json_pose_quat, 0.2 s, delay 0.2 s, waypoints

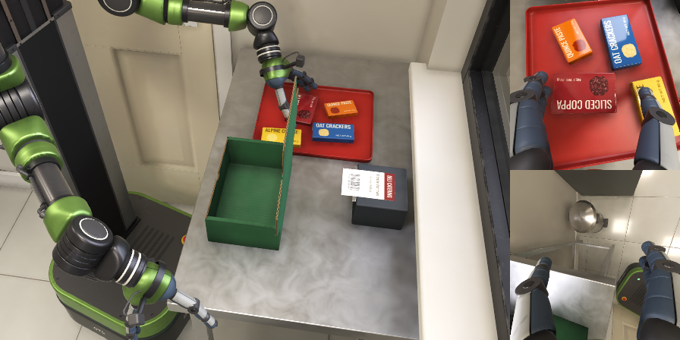R 527 -386 66, 33 -11 -94, -84 -48 -24, 126, tips 0 -75 146, 12 74 147, -12 74 147. L 483 288 43, 59 9 -80, 11 -99 -4, 126, tips 0 75 145, 12 -74 147, -12 -73 147. Base. Camera 860 -677 985, -31 57 -76, 89 46 -1
{"right": {"position": [0.527, -0.386, 0.066], "rotation": [0.040, -0.843, 0.509, -0.170], "gripper": 0.126, "thumb": [0.000, -0.075, 0.146], "index": [0.012, 0.074, 0.147], "middle": [-0.012, 0.074, 0.147]}, "left": {"position": [0.483, 0.288, 0.043], "rotation": [0.034, -0.947, -0.044, -0.315], "gripper": 0.126, "thumb": [0.000, 0.075, 0.145], "index": [0.012, -0.074, 0.147], "middle": [-0.012, -0.073, 0.147]}, "base": [0.000, 0.000, 0.000]}

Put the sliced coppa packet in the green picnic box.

{"right": {"position": [0.527, -0.385, 0.066]}, "left": {"position": [0.481, 0.309, 0.043], "rotation": [0.044, -0.948, -0.041, -0.314], "middle": [-0.012, -0.074, 0.147]}}
